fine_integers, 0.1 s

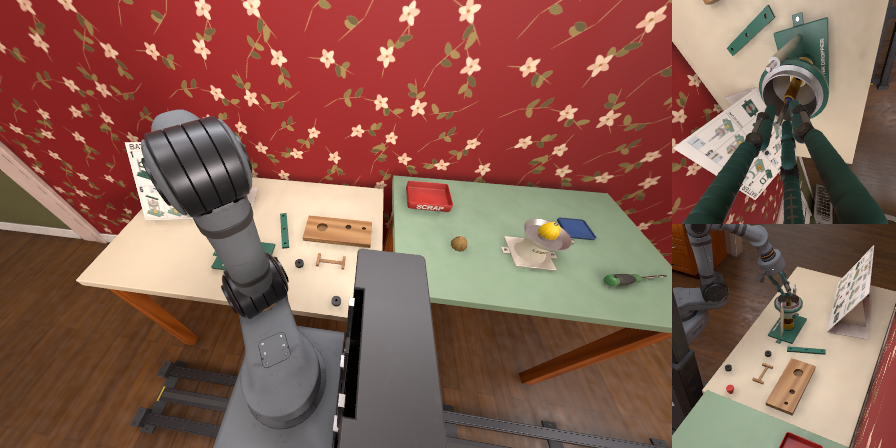R 341 -375 223, 21 -34 -92, -46 80 -39, 26. Base. Camera -49 91 755, 9 -66 -74, -99 -14 0
34118,-37482,22268,-7660,28672,-5849,2576,0,0,0

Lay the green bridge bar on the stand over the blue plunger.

34118,-37482,22968,-7662,28673,-5851,2580,-5,2,0
